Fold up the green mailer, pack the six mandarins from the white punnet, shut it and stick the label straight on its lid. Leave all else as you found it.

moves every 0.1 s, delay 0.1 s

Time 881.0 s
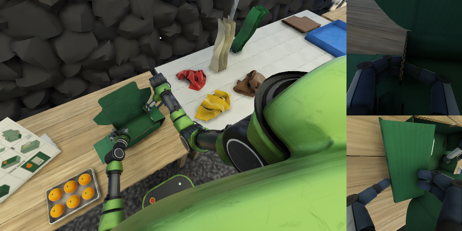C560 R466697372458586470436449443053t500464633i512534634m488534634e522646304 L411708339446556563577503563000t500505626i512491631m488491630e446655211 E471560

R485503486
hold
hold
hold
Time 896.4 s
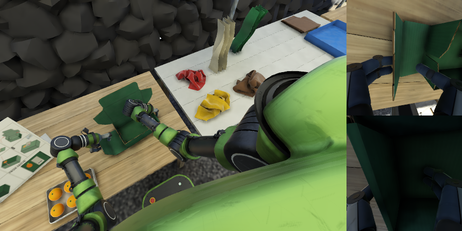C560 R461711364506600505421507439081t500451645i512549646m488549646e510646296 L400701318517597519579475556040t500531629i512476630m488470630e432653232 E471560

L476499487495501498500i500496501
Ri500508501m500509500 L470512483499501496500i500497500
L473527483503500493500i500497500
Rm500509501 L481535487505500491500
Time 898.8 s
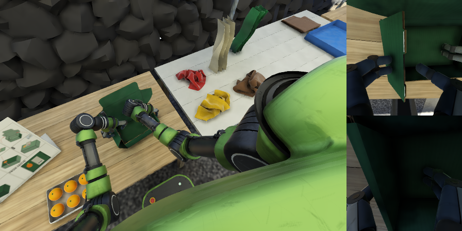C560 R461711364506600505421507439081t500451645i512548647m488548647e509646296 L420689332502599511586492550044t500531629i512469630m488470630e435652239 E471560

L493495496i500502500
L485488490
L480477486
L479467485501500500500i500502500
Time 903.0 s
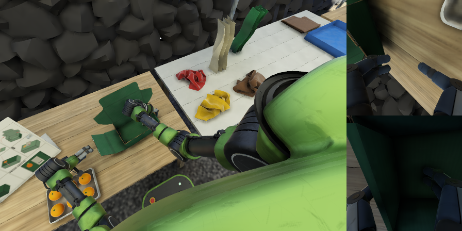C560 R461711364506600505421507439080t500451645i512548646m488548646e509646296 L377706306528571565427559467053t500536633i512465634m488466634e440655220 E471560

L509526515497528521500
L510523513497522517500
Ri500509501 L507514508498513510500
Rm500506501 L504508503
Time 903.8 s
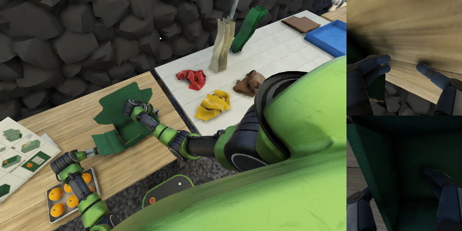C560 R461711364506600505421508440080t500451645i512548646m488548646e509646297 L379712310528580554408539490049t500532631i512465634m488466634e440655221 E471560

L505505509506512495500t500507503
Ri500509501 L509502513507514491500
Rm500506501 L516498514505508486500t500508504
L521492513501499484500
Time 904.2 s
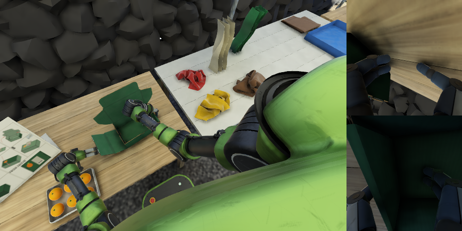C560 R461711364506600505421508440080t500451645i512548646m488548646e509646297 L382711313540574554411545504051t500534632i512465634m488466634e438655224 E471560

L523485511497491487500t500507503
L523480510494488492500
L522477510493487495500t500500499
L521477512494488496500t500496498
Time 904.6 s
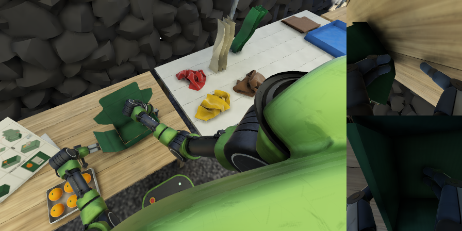C560 R461711364506600505421507439080t500451645i512548647m488548647e509646296 L390705317542572555417555491057t500540635i512465634m488466634e439655223 E471560

Ri500509501 L521479514495489496500
L521482516496491497500t500497499
L521483518496493497500m500499499
L522485519497495498500
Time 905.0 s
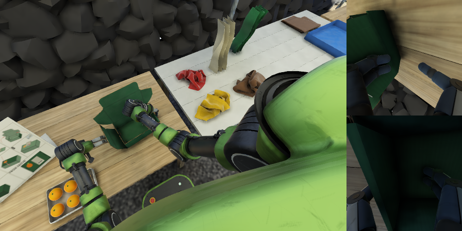C560 R461711364506600505421507439080t500451645i512548647m488548647e509646296 L398698322537574556421557478053t500536633i512465634m488466634e440655224 E471560

L523487519497496498500
L524489519498496499500
L524492519498496499500
L525496519
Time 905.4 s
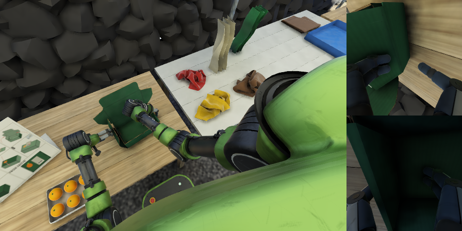C560 R461711364506600505421507439080t500451645i512548647m488548647e509646296 L405694328536575556423557473054t500536633i512466634m488465633e439655226 E471560

L525501519498498499500m500500501
L525507518498498500500i500499500
L523512517498497500500
L519513513
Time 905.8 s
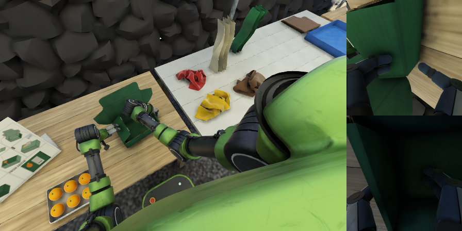C560 R461711364506600505421507439080t500451645i512548647m488548647e509646296 L415695335534576555424557469052t500536633i512469632m488465634e439654230 E471560

Ri500510500 L511510508i500496502
Li500496502
hold
hold
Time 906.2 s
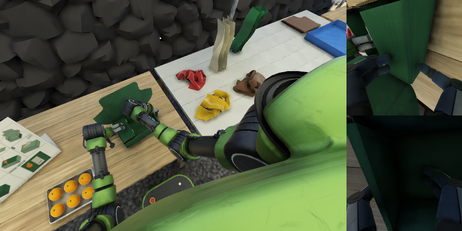C560 R461711364506600505421507439080t500451645i512548647m488548647e509646296 L418697337534576555424557468054t500536633i512465634m488465634e439654231 E471560

L501507499497500497500t500496496i500500501m500504496
L502512497493500494500t500495496i500501500m500505496
L503515495491500492500t500495497m500505497
L503516494491500492500t500496499m500504499
L503515494491500492500t500495500m500505500
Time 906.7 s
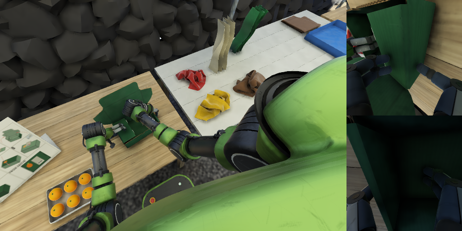C560 R461711364506600505421507439081t500451645i512548647m488549647e509646296 L419701335539578549429560463047t500531630i512464634m488470631e438654234 E471560

L503514495492501493500t500495500m500502500
L502513496493501494500t500495500m500501500
L501511497495501495500t500497500
L499509498497500497500t500493496i500507498m500507497
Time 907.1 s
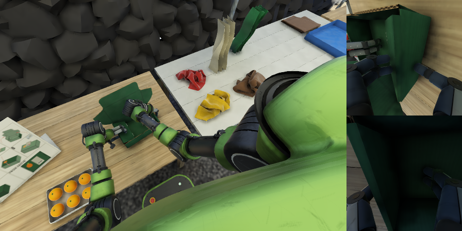C560 R461711364506600505421507439081t500451645i512548647m488549647e509646296 L420705333546578542434562458041t500526630i512465634m488470631e436653237 E471560

L499508498498500498500t500486492i500514496m500514495
L499508498t500482489i500519494m500519493
Ri500509500 L499506499
Rm500505500 L499504500t500485493i500512493m500515495
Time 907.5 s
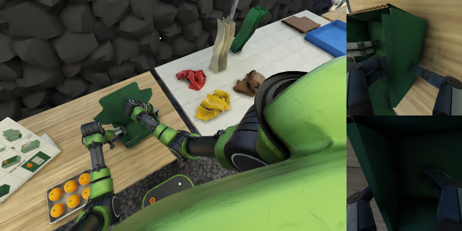C560 R461711364506600505421507439080t500451645i512548647m488548647e510646296 L420708332548578540435562456019t500516624i512479630m488480627e436653238 E471560

L499504500t500487495i500509494m500514496
L499505500t500488496i500509494m500514496
Rm500505501 L499506500t500488497i500510495m500515496
L499507500501500499500i500511494m500515495
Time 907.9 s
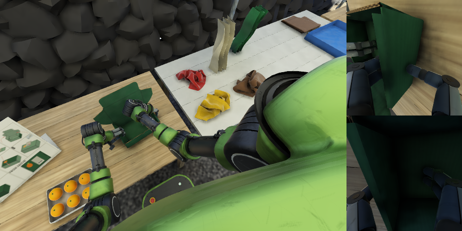C560 R461711364506600505421507439080t500451645i512548646m488548646e509646296 L419708332548578540435562456014t500512623i512481629m488481628e436653238 E471560

Ri500509501 L499507500m500516494
L499508500
L499508500t500492499i500512494m500517493
L500508500
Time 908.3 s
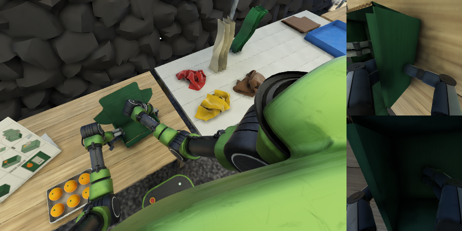C560 R461711364506600505421508439080t500451645i512548646m488548646e509646297 L418710332548578540435562457008t500508622i512482628m488483629e436653238 E471560

hold
Lt500494500i500513493m500517491
Lt500491496i500511496m500515493
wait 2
L501508501
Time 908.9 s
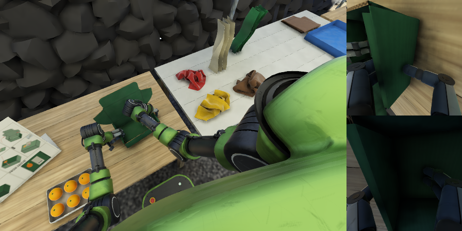C560 R460711364506600505421507440080t500451645i512548646m488548646e509646297 L418710332548578540435562457007t500506621i512482629m488483630e436653238 E471560

L501510501i500512494m500516492
L501512501
L501513501t500494499
Ri500510501 L501514501
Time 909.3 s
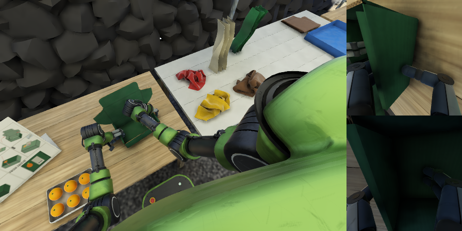C560 R460711364506600505421508440080t500451645i512548646m488548647e509646297 L418711332548578541435563457005t500504619i512481629m488483630e435653238 E471560

L501515501
L501517501
L502517501
L502518501t500499506
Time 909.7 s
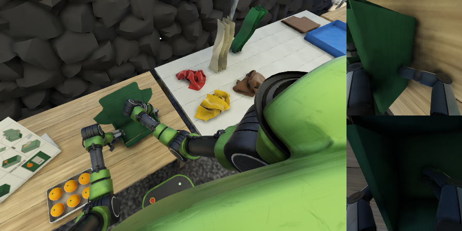C560 R460711364506600505421508440080t500451645i512548647m488548647e509646297 L417713332548577541435563457002t500500615i512480629m488482630e435653238 E471560

L502520501
hold
hold
Ri500510500
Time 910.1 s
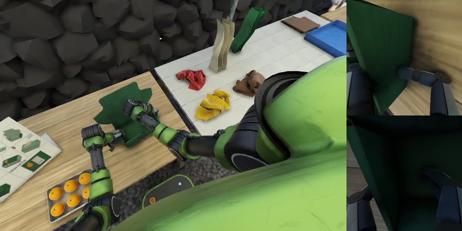C560 R460711365506600505420508440080t500451645i512548647m488548647e508646298 L417713333548578541435563457001t500498613i512479629m488481630e435653239 E471560

hold
hold
R501501498500501498500 L503512501t500501504i500508497m500510496
R501489498499501499500 L504506501499500499500t500500499i500501500m500501500
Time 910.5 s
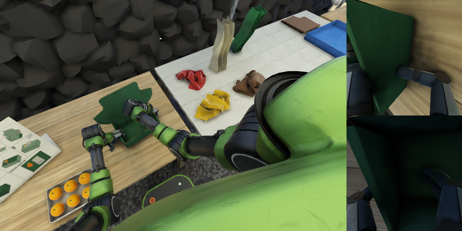C560 R460711365506600506420508440080t500451645i512548647m488548647e508646298 L417713332548578541435563457001t500498613i512479629m488481630e435653239 E471560

R501474499499501501500 L504500502499500500500t500501500i500499500m500499500
R500461500499501503500i500497500m500499500 L504494501499500500500t500503501i500498500m500498500
R502454499498501505500i500492500m500496499 L504488501499500501500t500504502i500497500m500497500
R504452499498502507500i500492500 L503484500499500502500t500515507i500492500m500493499
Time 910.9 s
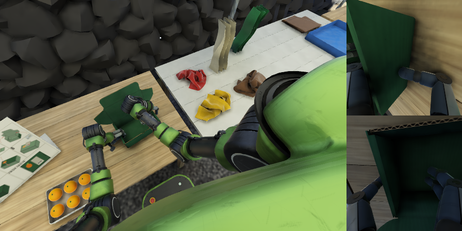C560 R462699362503600503419504441084t500451645i512553647m488551647e512647294 L419711331547579540435562456006t500501613i512477629m488478631e437653236 E471560

R507461503500506513500 L503482499498500504500t500521513i500494501m500495500
R510473507503511519500m500499500 L503483500496499506500t500520513i500498501m500498500
R514482508505516524500 L503482502493499509500t500513509i500502501m500501500
R516485507505519527500i500499500 L503479502491499512500t500507504i500504500
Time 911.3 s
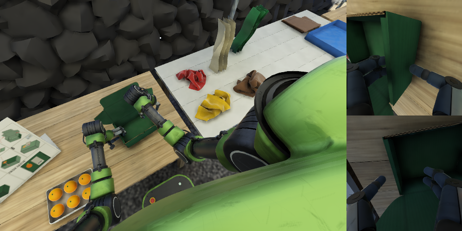C560 R463688364486599505415491449081t500451645i512549647m488548646e516648294 L420706331543582537432557454030t500520626i512472630m488474631e437653237 E471560

R518485505504522527500 L503471502488499516500t500504502i500503500
R519484504503524526500 L500466498488499519500
R519482503502526525500 L489471486496499517500
R518482503501526525500 L476482471505498512500
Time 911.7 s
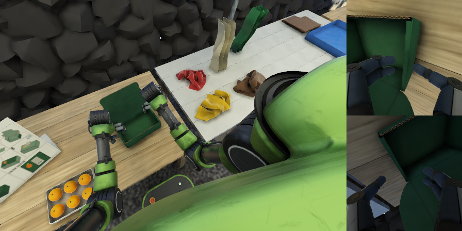C560 R469682366455587520412460476080t500451645i512548647m488548647e529653285 L418695330522594526422533447033t500526629i512475630m488475631e439651242 E471560

R517481503499526524500 L467490457509495507500
R517480502498526524500 L463491450509492504500
R517480503497527523500 L463490448507490502500
R518481503496527523500 L464489448505489501500
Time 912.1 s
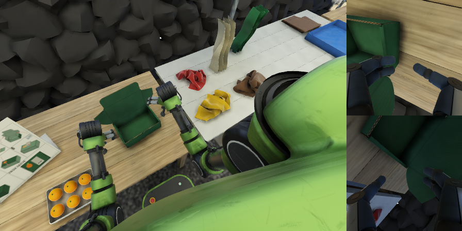C560 R475674368440572536424435504080t500451645i512548647m488548647e536654280 L406691315514592537425534444033t500526629i512475630m488475631e441655225 E471560

R518481504495527523500 L466487448504488500500
R518479504494527522500 L466487448504487500500
R518478504493527522500 L466486447503487500500
R519476503492527522500 L466486447503487501500
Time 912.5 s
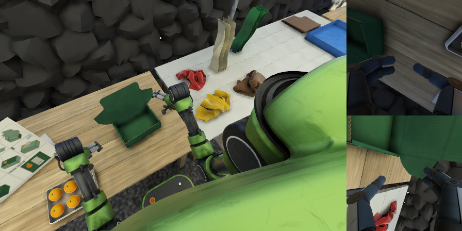C560 R481667370437559551447420528080t500451645i512548647m488548647e539655275 L394687298508590543433537436033t500526629i512475630m488475631e444655216 E471560

R519476503491527522500 L467485447502486501500
R518476503491527521500 L468486447502486502500
R518476503490527521500 L469486447501485503500
R519475504490527521500 L469487446500485503500
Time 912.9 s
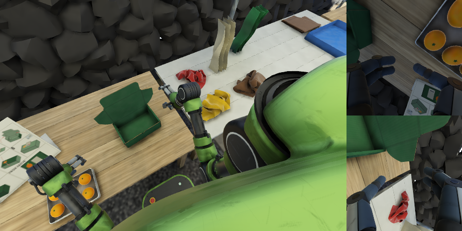C560 R488658372444548567488415551080t500451645i512548647m488548647e541655271 L381681277498588547446539426033t500526629i512475630m488475631e452655210 E471560

R520473503489527521500 L469486446500484503500
R520473503489527520500 L469485446500484503500
R520473503488527520500 L471483446500483501500
R520474503489525519500 L474482449499483500500
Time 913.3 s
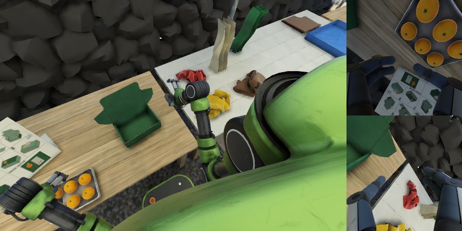C560 R495648374457546578528425560080t500451645i512548647m488548647e541655270 L369676258487588546460538417033t500526629i512475630m488475631e454654212 E471560

R514481502492517514500 L483487465499488499500
L492493482
R502497500499503502500 L498498495500498500500
hold
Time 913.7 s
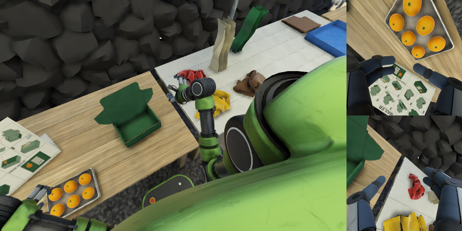C560 R499643375463546580546434559080t500451645i512548647m488548647e541655271 L365672249483588544470538413033t500526629i512475630m488475631e453655214 E471560

R501500499
R501500499 Lt500501501i500499501
Lt500507507i500494506m500494506
Lt500522516i500479515m500479515
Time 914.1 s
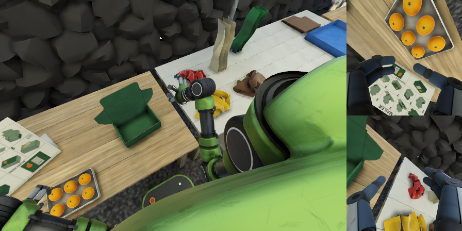C560 R499643375463546581546434559080t500451645i512548647m488548647e541655271 L365672249482588544470538413036t500528631i512474632m488474632e453655214 E471560

Lt500538516i500463516m500462516
Lt500538510i500459510m500459510
Lm500472502
Lt500515499i500486499m500486499
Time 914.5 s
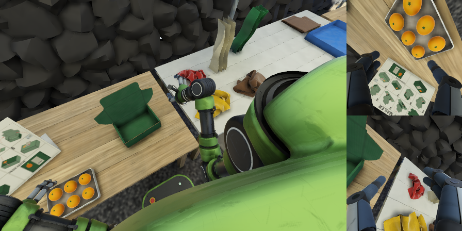C560 R499643375463546581546434559080t500451645i512548647m488548647e541655271 L365672249482588544470538413114t500565647i512434648m488434648e453655214 E471560

hold
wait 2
Rt500496501i500503501m500504501
Rt500488502i500512502m500512502
Rt500482502i500519501m500519501
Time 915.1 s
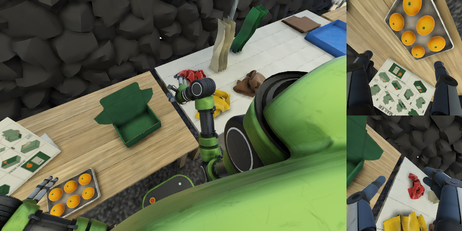C560 R499643375463546581546434559085t500449646i512550647m488550647e541655271 L365672249482588544470538413126t500576646i512426647m488426647e453655214 E471560

Rt500482500i500518500m500517500
Rt500485498i500515498m500515498
Ri500508498
hold
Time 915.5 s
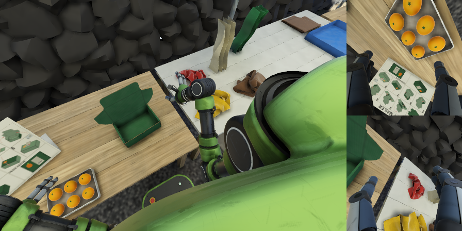C560 R499643375463546581546434559126t500428646i512572647m488571647e541655271 L365672249482588544470538413126t500576646i512426647m488426647e453655214 E471560

hold
R501502500500499500500t500504500i500496500m500496500 L500502497497500501500t500495500i500504500m500505500
R502505502500499499500t500512500i500488500m500488500 L499505495494500501500t500488500i500512500m500512500
R502507503499499499500t500512500i500488500m500488500 L498507494491500502500
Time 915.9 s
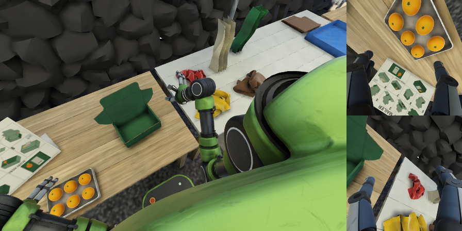C560 R499644375463546581546434559126t500428646i512571647m488572647e541655271 L364673249482589543470536412126t500573646i512429647m488429647e453655214 E471560

R502507503499499498500t500511500i500489500m500489500 L498508493491499502500t500490499i500510499m500510499
R502506503t500511500i500489500m500489500 L498509493491499502500t500490499i500510499m500511499
R502507503500499498500t500511500i500489500m500489500 L498509493491500502500t500489500i500511500m500511500
R502507503t500511500i500489500m500489500 L498508493491500502500t500488500i500512500m500512500
